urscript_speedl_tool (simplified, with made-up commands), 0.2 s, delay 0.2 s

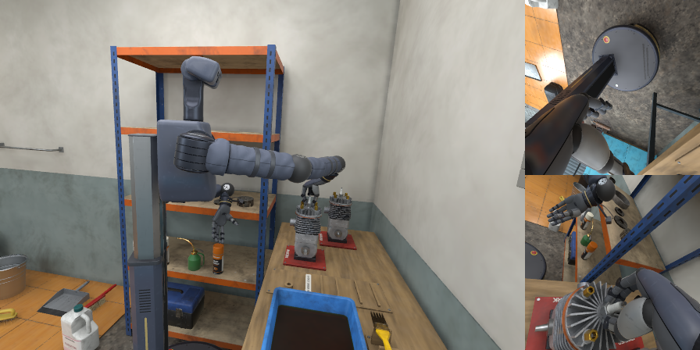R 234 328 1132, 0 100 2, -73 -1 68, 15, tips 15 32 124, 23 62 125, 6 61 124, -10 40 63, -21 39 57. L -133 483 1114, 42 40 -81, 60 -80 -9, 96, tips 15 12 123, 21 -106 124, 4 -106 125, -13 -107 122, -28 -104 102. Base. Camera 602, 1 18 98, 100 -5 0

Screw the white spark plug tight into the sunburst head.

right: speedl(in_tool([0.002, -0.005, -0.003, 0.00, 0.00, 1.64]), a=5)
right: rq_move(254)
right: set_thumb([0.000, 0.007, -0.001])
right: set_index([0.000, 0.000, 0.000])
right: set_middle([0.000, 0.000, 0.000])
right: set_ring([0.001, 0.000, -0.014])
right: set_little([-0.003, 0.000, -0.008])
left: speedl(in_tool([0.000, 0.000, 0.000, 0.00, 0.00, 0.00]), a=5)
left: rq_move(0)
left: set_thumb([0.000, 0.000, 0.000])
left: set_index([0.000, 0.000, 0.000])
left: set_middle([0.000, 0.000, 0.000])
left: set_ring([0.000, 0.000, 0.000])
left: set_little([0.000, 0.000, 0.000])
set_base([0.000, 0.000, 0.00])
